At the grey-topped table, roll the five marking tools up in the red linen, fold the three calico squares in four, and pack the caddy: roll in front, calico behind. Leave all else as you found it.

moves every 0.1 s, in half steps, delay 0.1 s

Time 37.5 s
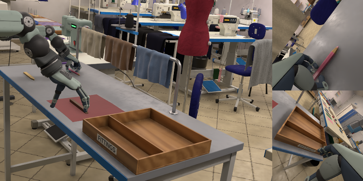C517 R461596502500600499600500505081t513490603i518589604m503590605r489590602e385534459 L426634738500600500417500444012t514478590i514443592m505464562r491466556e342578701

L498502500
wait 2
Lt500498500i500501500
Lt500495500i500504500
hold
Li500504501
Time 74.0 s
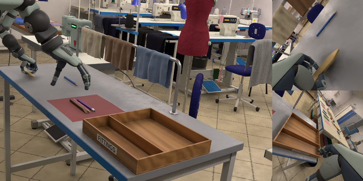C517 R461579502500600499600500505081t513490603i518589604m503590605r489590602e385516459 L375629698500600500418499443007t515475590i515449591m506462554r491465548e365522701

L519492488
L534494479
L545494472
L558494465
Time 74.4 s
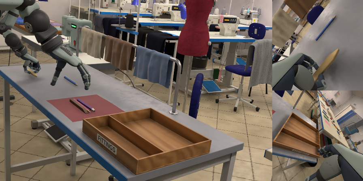C517 R461578502500600499600500505081t513490603i518589604m503590605r489590602e385516459 L382628694500600500418500443007t515475590i515449591m506462554r491464548e367519699

L568492460
L575490457
L573492455e534480483
L571492455e546480478
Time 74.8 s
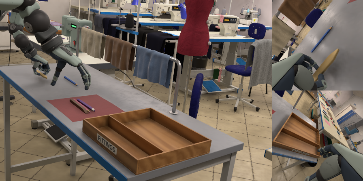C517 R461579502500600499600500505081t513490603i518589604m503590605r489590602e385517459 L398627685500600500418500443007t515475590i515449591m506462554r491464548e373515697

L569492454e570478467
L565492448
L560494442
L558494437
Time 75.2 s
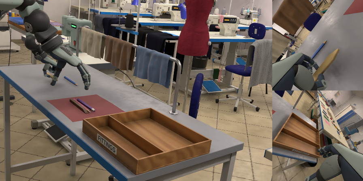C517 R461578502500600499600500505081t513490603i518589604m503590605r489590602e385516459 L412625675500600500418500443007t515475590i515449591m506462554r491464548e393511685

L557496433
L555496433
L553494435
L552494437500498500500
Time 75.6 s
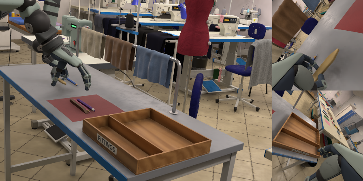C517 R461579501500600500600500505081t513490603i518589604m503590605r489590602e385516459 L425624660500600500418500443007t515475590i515449591m506462554r491464548e417509652

L556494437
L554496437
L552496437
L549498432
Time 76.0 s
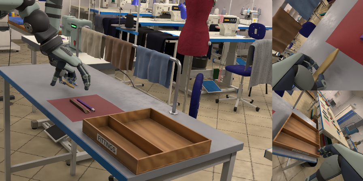C517 R461579501500600500600500505081t513490603i518589604m503590605r489590602e384517459 L437623646500600500418500442007t515475590i515449591m506462554r491464548e420508631

L543498430
L539498427
L539498427
L539500425e501512472
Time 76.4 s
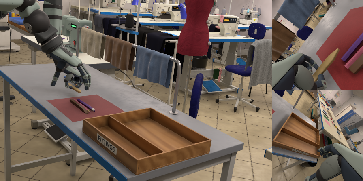C517 R461579501500600500600500505081t513490603i518589604m503590605r489590602e384516459 L447623630500600500418500442007t515475590i515449591m506462554r491464548e419509618

L539500427500498500500e507518489
L535500433e507520487
L532500441e509522491
L527500448e507522491
